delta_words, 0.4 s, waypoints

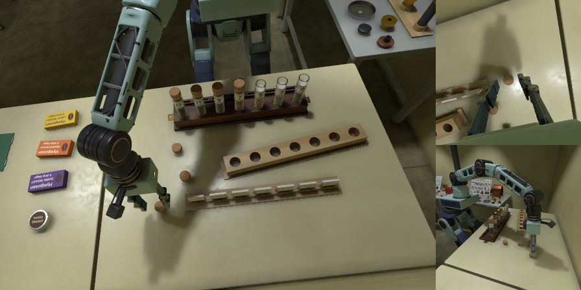R -222 655 154, 2 99 -14, -99 1 -10, 52. Base. Camera 728, -7 90 44, 100 8 0

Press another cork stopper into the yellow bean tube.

R right 1 down 20 away 3 B500500500
